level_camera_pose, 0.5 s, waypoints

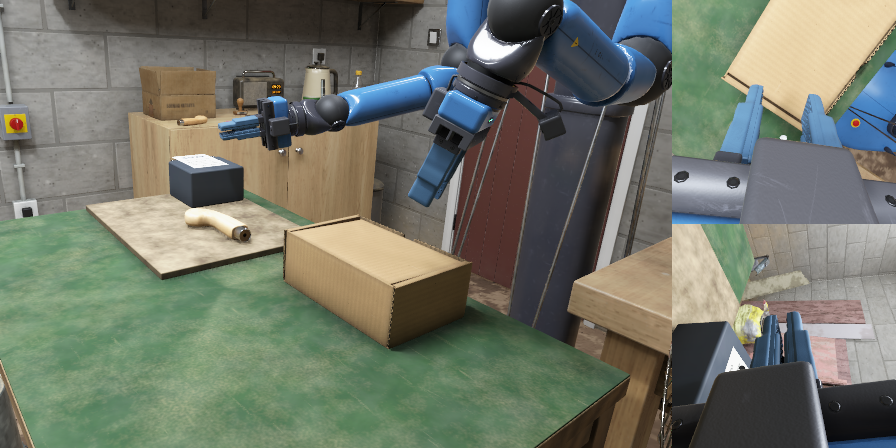R -201 187 1043, -90 15 -40, -12 -99 -9, 7. L 124 173 642, -33 94 13, 44 3 90, 36. Base. Camera 1179, 2 33 94, 100 -6 0
R450547511410515460488401491007 L531543411467594513544503590036 B500500500

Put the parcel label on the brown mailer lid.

R440546547422508438498401489040 L531543410467594513544502590036
